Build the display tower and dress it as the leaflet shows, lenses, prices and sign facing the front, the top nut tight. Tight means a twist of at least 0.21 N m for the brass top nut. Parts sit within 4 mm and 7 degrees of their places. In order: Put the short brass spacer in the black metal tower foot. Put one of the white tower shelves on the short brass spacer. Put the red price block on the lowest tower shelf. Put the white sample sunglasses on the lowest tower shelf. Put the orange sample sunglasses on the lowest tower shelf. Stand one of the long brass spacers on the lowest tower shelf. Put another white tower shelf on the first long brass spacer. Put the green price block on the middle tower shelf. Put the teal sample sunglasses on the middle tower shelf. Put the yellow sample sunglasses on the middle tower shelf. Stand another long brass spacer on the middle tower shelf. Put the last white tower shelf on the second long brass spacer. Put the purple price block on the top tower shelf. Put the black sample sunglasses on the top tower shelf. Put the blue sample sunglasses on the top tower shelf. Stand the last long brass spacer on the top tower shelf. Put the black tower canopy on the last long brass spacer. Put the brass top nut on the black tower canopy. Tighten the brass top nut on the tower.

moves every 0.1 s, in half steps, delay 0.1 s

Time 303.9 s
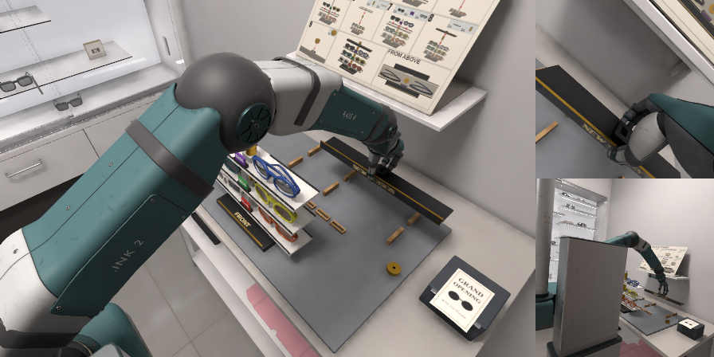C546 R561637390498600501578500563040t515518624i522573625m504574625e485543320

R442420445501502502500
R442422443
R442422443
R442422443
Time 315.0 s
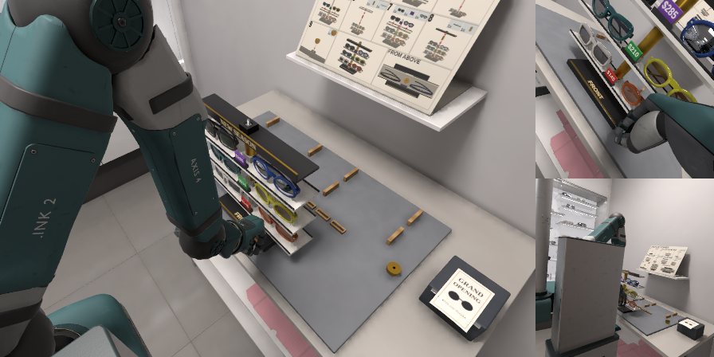C546 R483663350507600504560493580000t515541624i521551625m504550625e464524321

R541510472552518460500
R551482477547518462500
R550470486534516470500
R538474494520510483500
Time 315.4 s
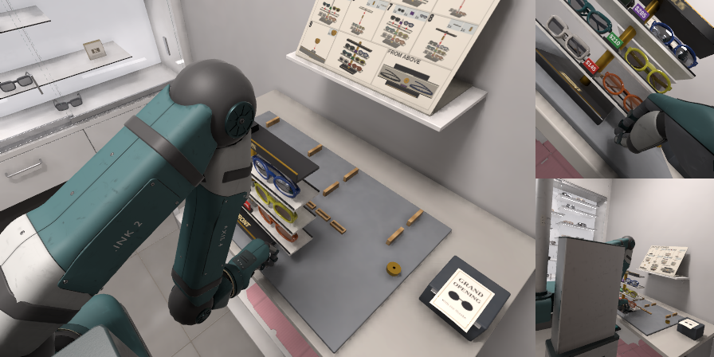C546 R492666346536587535561450562000t515541624i521551625m504550625e481551329

R523484499510506491500
R513492500
R506496500
hold
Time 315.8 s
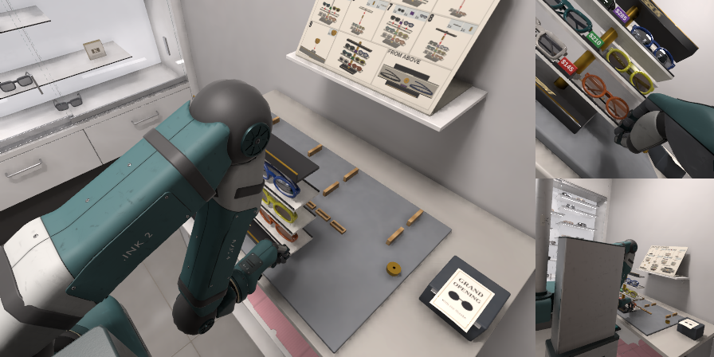C546 R498662345545580541559440554000t515541624i521551625m504550625e484554328

hold
R503500501
R508502504
R508502506
